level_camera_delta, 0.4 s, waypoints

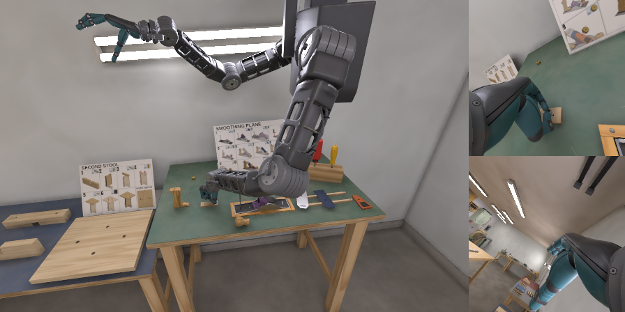R -437 -19 773, -78 57 -27, -54 -82 -19, 96, tips 15 -12 123, 21 106 124, 4 106 125, -13 107 122. L -146 666 787, -3 100 -1, 59 1 -81, 0, tips 18 -35 106, 19 -53 108, 6 -43 68, -10 -41 61. Base. Camera 680, -3 47 88, 100 5 0

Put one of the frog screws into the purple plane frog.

R500500500t500500500i500500500m500500500r500500500 L501501501t500498499i500502499m500500500r500500500 B500500500
